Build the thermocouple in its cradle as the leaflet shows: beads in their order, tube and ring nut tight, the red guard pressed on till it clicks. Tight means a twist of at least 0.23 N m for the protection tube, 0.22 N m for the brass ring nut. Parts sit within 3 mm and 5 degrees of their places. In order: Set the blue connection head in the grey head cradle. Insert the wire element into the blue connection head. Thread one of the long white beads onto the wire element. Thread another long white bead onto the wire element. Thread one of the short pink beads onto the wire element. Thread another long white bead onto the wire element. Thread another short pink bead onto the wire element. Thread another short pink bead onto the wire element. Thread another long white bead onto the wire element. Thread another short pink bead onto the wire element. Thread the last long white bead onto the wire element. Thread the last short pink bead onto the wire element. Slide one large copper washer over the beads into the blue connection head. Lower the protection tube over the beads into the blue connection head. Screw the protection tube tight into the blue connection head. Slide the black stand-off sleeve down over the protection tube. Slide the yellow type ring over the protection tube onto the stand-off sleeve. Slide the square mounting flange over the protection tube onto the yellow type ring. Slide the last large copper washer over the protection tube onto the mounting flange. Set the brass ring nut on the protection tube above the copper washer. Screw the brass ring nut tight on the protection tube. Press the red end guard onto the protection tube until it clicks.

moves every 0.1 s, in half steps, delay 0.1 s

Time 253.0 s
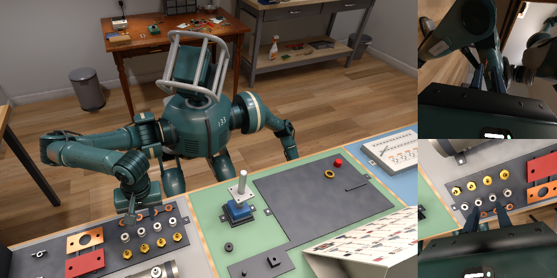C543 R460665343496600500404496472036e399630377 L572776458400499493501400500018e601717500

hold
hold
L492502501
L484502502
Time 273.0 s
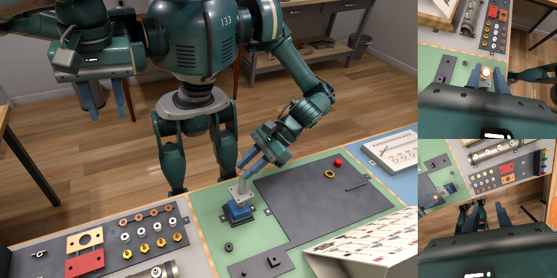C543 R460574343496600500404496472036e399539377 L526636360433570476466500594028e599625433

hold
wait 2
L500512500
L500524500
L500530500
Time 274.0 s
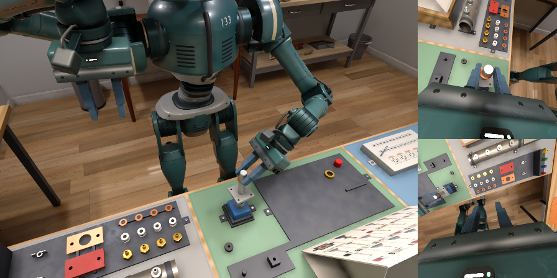C543 R460574343496600500404496472036e399539377 L525643360433570476466500594028e599627436

L500530500
L500532500
L500532500
L500530500
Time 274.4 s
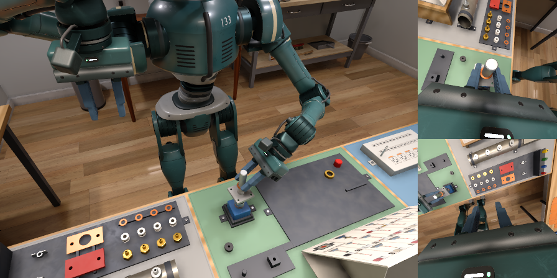C543 R460574343496600500404496472036e399539377 L526650360433570476466500594028e598629438

L500526500e491512509
L500520500
L500512500
L500506500
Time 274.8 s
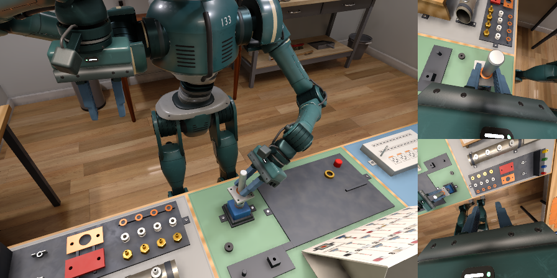C543 R460574343496600500404496472036e399539377 L525656360433570476466500594028e596632439

L500504500
hold
hold
hold
L500500500500500500510
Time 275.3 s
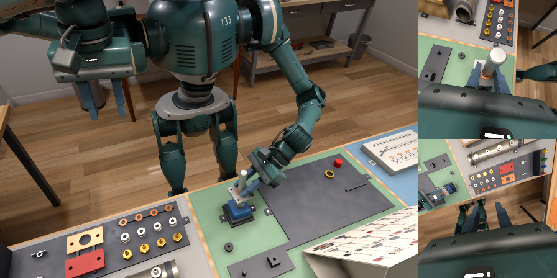C543 R460574343496600500404496472036e399539377 L525657360433570476466500594028e596632440

hold
hold
hold
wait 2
L513492506
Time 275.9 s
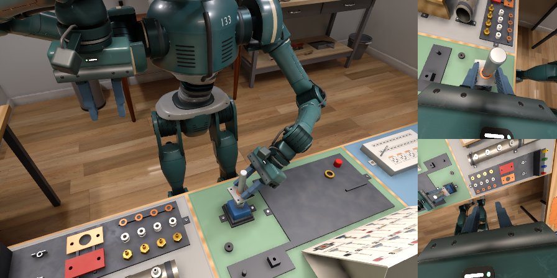C543 R460574343496600500404496472036e399539377 L525657360433570476466500594038e596632440

L529486511500500500513
L554490520502498496500
L575500531505496492500
L590516538510490485500
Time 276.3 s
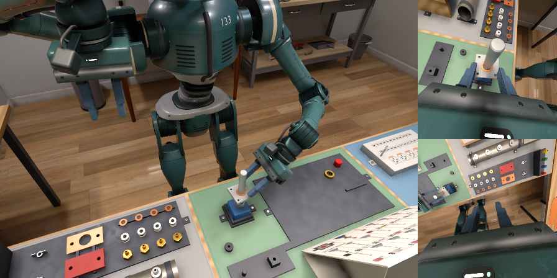C543 R460574343496600500404496472036e399539377 L532655363434571476466500594051e600630443

L598528543515486477500
L602534546517486476500
L602536546517486476500
L602534546517484476500
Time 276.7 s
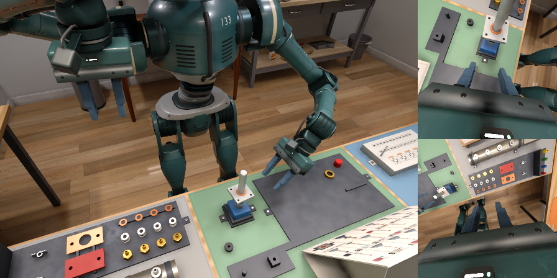C543 R460574343496600500404496472036e399539377 L553660371447582478457497590051e610624453

L602532546517484476500
L602534546517484474500
L602534546517486474500e518476536
L602532546515484475500
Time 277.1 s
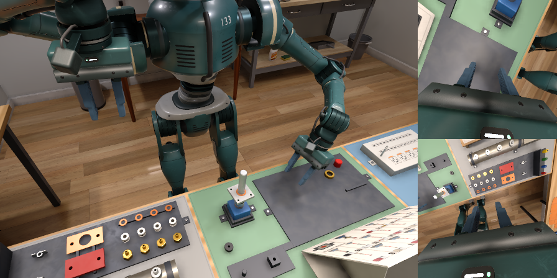C543 R460574343496600500404496472036e399539377 L575668381466592484446495584051e616617462

L601532548515484475500
L601532548517484474500
L598530545517486476500
L584526540514488479500
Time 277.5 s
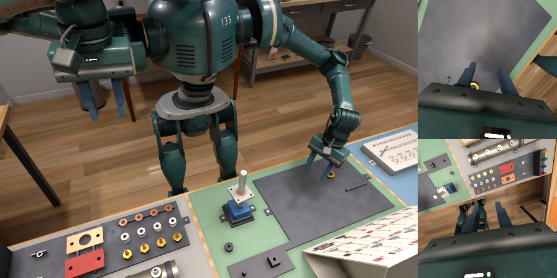C543 R460574343496600499404496472036e399539377 L597675391485599492436497577051e620611469

L565520531510490483500
L542512519507494489500
L523506511505496494500
L511504505
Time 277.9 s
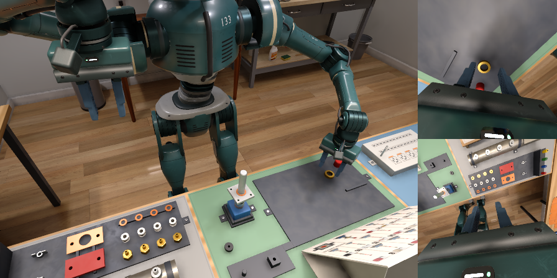C543 R460574343496600500404496472036e399539377 L612679398498600500430499571051e621609472

L504502502500500498500
hold
hold
hold
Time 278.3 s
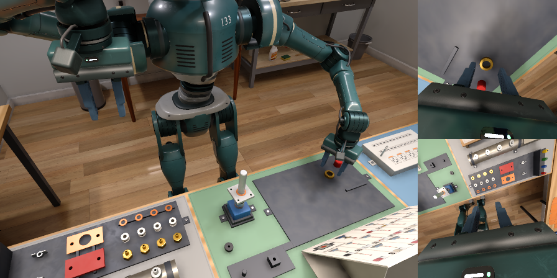C543 R460574343496600500404496472036e399539377 L613680399499600500430499571051e621608472

L500512498500500500492
L502524496
L502526498
L502522500
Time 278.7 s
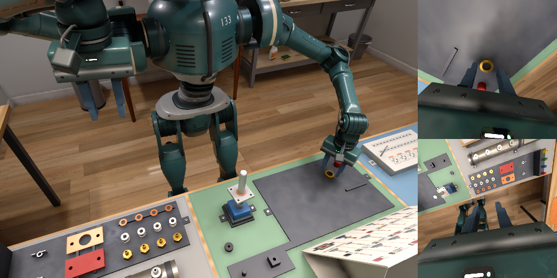C543 R460574343496600500404496472036e399539377 L613682398499600500430499571043e621610471

L500516500
L500510500
L500506500
hold
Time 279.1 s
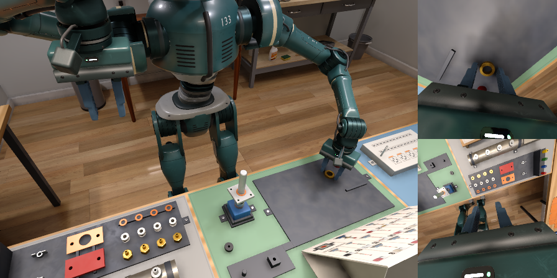C543 R460574343496600500404496472036e399539377 L613686398499600500430499571043e620611471

hold
L500500500500500500460
L500500500500500500460
L500500500500500500463
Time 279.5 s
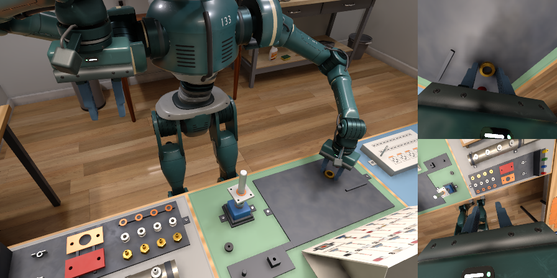C543 R460574343496600500404496472036e399539377 L613686398499600500430499571037e620611471

hold
hold
hold
L500482500
L496460500500498500500
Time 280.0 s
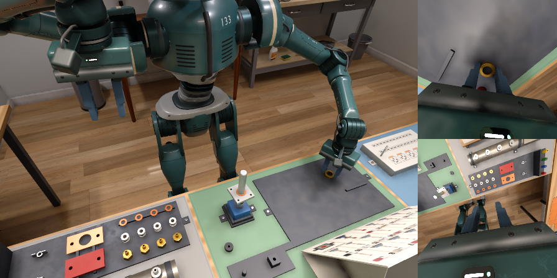C543 R460574343496600500404496472036e399539377 L613686398499600501430499571033e620611471

L481442492500496500500
L461434486500492500500
L440438477500484500500
L423444469500478502500
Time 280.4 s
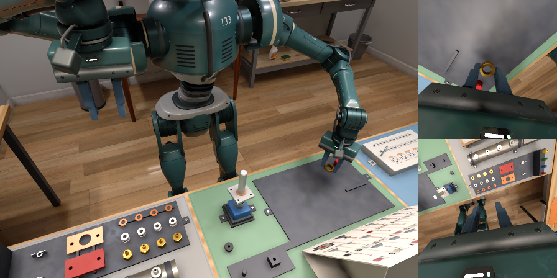C543 R460574343496600500404496472036e399539377 L608673396500600500426500567033e621608470

L415450466500476502500
L415450466500476500500
L415452466502476500500
L413450466502476500500
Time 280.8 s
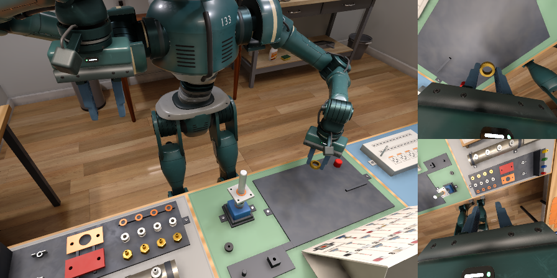C543 R460574343496600500404496472036e399539377 L590662389500600500415500553033e619613461

L413450466500476502500e478508425
L415450466500476502500e487482422
L415450466500476500500e489466418
L415450466500476500500e485456414
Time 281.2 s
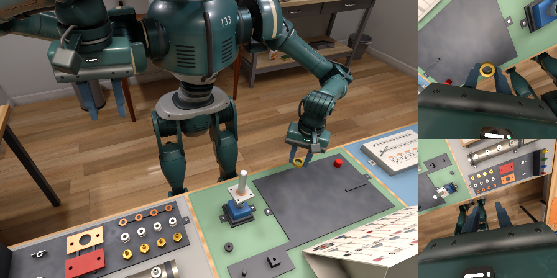C543 R460574343496600500404496472036e399539377 L571651382499600500407499537033e614614445

L415450468500476502500e479452415
L415450466500476502500e475444417
L417454467500474502500e471438420
L421458469500472502500e468434428
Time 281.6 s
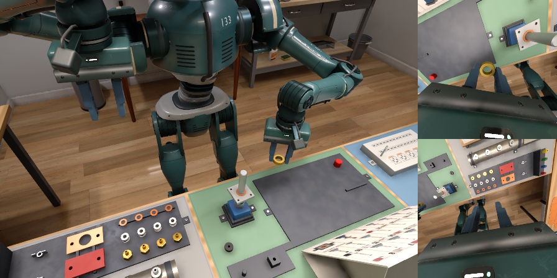C543 R460574343496600500404496472036e399539377 L553640375500600500402500520033e609604426

L417466469500480502500e456436429
L413476466e445456433
L427490472500498500500
L444498478
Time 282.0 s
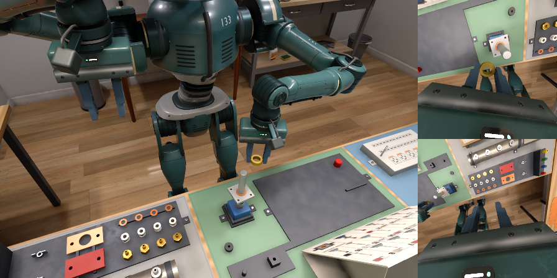C543 R460574343496600499404496472036e399539377 L535634368499600500400499509033e600591410

L467500486
L483500492
L492500497
L496500500
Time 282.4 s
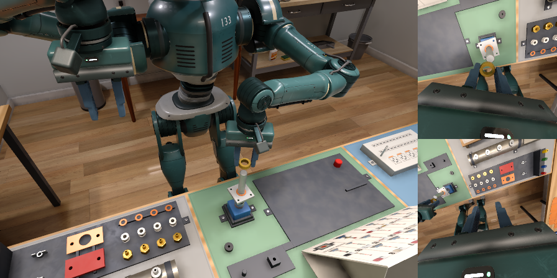C543 R460574343496600500404496472036e399539377 L528634366499600500400500509033e593591405

L498500500
hold
hold
L500502486
L499504472
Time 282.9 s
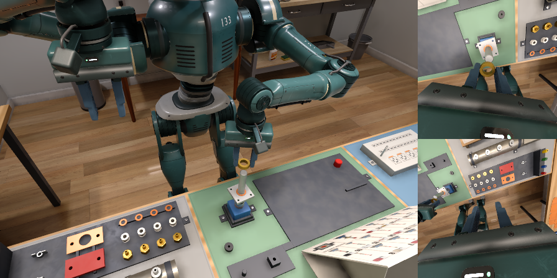C543 R460574343496600500404496472036e399539377 L528634366499600500400499509033e592591405

L499508476
L500510486
L499512494
L500518498
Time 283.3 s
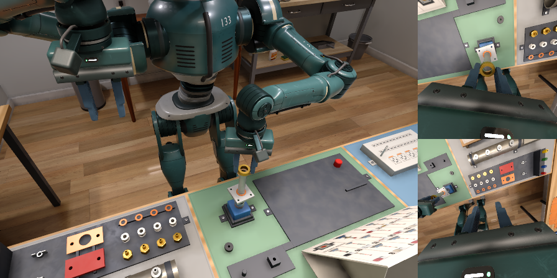C543 R460574343496600500404496472036e399539377 L528636361499600500400499509033e590591403

L500536500
L500554500
L502568500
L502570500
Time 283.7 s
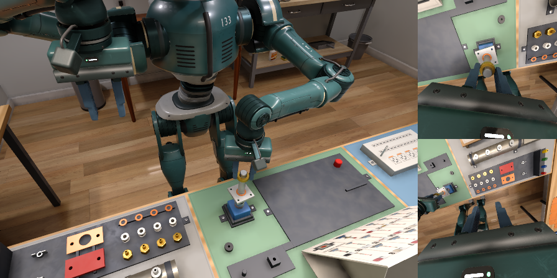C543 R460574343496600500404496472036e399539377 L527643361499600500400499509033e590594404

L500552500
L500532500
L500520500
L500514500
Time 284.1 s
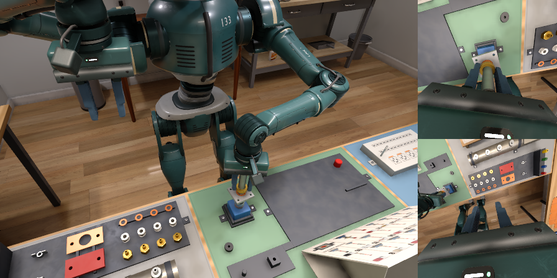C543 R460574343496600500404496472036e399539377 L527655361499600500400499509033e589600406

L500508500
hold
hold
L502506500500528500500
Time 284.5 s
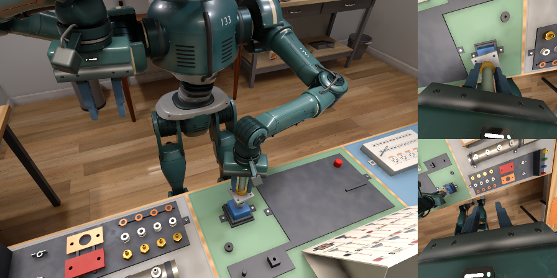C543 R460574343496600499404496472036e399539377 L527656361500600500400500509033e589600406

L502506500500558500500
L502506500500584500500
L502506500500602500500
L502506500500610500500
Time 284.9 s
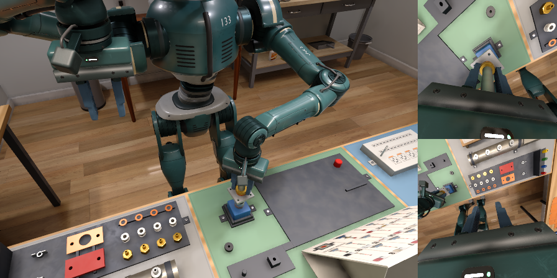C543 R460574343496600499404496472036e399539377 L527656361499600500415500553033e589599405

L502506500500612500500
L502506500500612500500
L502506500500612500500
L502506500500612500500
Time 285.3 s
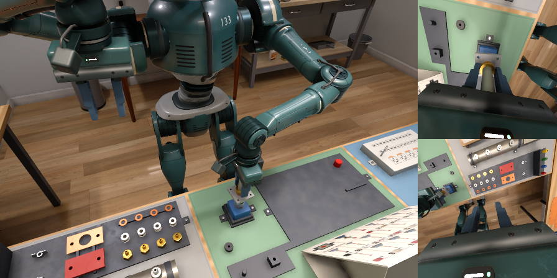C543 R460574343496600499404496472036e399539377 L527656361499600501481499598033e590595404

L502506498500612498500
L502506498498612498500
L502506498498612500500
L502506498500612500500
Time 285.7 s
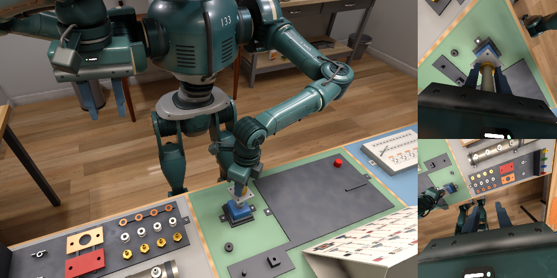C543 R460574343496600499404496472036e399539377 L527656361500600501560499580033e589592403

L502506498500612500500
L502506498500612500500
L502506498498612500500
L500506498498612500500
